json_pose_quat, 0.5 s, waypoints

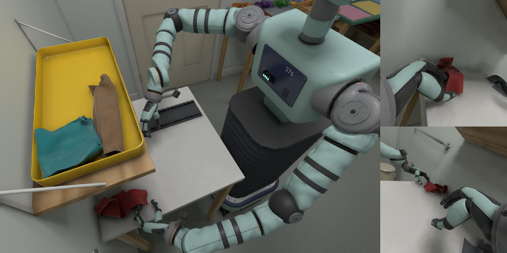R 526 -93 114, -1 35 -94, 85 49 17, 38, tips 13 14 104, 17 65 106, 3 65 105. L 632 129 23, 0 -95 -31, -100 0 0, 32, tips 13 -17 105, 18 -61 105, 4 -62 105. Base. Camera 583 335 709, -26 -53 -80, -91 41 3
{"right": {"position": [0.526, -0.093, 0.114], "rotation": [0.092, -0.480, -0.859, -0.153], "gripper": 0.038, "thumb": [0.013, 0.014, 0.104], "index": [0.017, 0.065, 0.106], "middle": [0.003, 0.065, 0.105]}, "left": {"position": [0.632, 0.129, 0.023], "rotation": [0.417, 0.573, -0.571, 0.415], "gripper": 0.032, "thumb": [0.013, -0.017, 0.105], "index": [0.018, -0.061, 0.105], "middle": [0.004, -0.062, 0.105]}, "base": [0.000, 0.000, 0.000]}

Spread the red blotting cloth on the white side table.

{"right": {"index": [0.017, 0.064, 0.105]}, "left": {"position": [0.632, 0.105, 0.023], "middle": [0.004, -0.061, 0.105]}}
